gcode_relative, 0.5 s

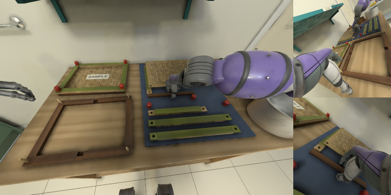R 510 -158 22, -1 0 -100, 100 1 -1, 31, tips 15 24 124, 23 70 125, 6 70 125, -10 40 66. L 398 402 125, 12 -13 -98, -63 75 -18, 92, tips 15 7 124, 21 -100 126, 4 -100 125, -12 -101 122. Base. Head -5 50. Camera 190 -7 382, 64 -6 -77, -9 -100 0

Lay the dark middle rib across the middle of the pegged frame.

T1 G91 G1 X-0.3 Y-0.4 Z-1.5 A0.0 B0.0 C0.0 S13.0
T1 M100 (thumb) 1.0 13.6 -3.5
T1 M100 (index) -0.6 -4.6 -1.6
T1 M100 (middle) 0.0 -5.2 -2.3
T1 M100 (ring) 0.0 0.0 -2.4
T2 G91 G1 X0.0 Y0.0 Z0.0 A0.0 B0.0 C0.0 S91.8
